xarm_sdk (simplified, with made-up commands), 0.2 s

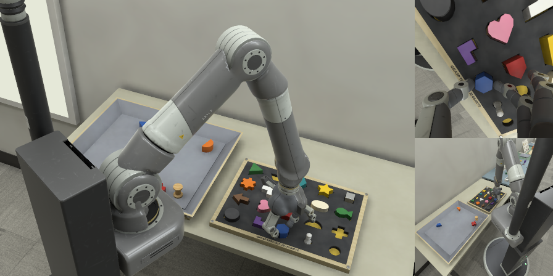R 501 -137 847, 4 0 -100, 100 -8 4, 40, tips 0 -32 176, 30 100 174, 0 31 178, -30 100 174. Base. Camera -369 -734 2042, 52 57 -64, 75 -66 2
arm.set_servo_cartesian([500.5, -137.0, 847.5, 177.8, -0.1, 85.6])
arm.set_gripper_position(222)
arm.move_thumb(0.0, -32.3, 175.6)
arm.move_index(30.3, 99.9, 173.7)
arm.move_middle(0.0, 30.8, 177.5)
arm.move_ring(-30.3, 99.6, 174.0)
base.move(0.0, 0.0, 0.0)

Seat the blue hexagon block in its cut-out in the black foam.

arm.set_servo_cartesian([500.5, -135.6, 860.4, 177.8, -0.1, 85.6])
arm.set_gripper_position(247)
arm.move_thumb(0.0, -35.3, 175.5)
arm.move_index(30.3, 111.9, 166.7)
arm.move_middle(0.0, 32.8, 177.6)
arm.move_ring(-30.3, 111.6, 167.0)
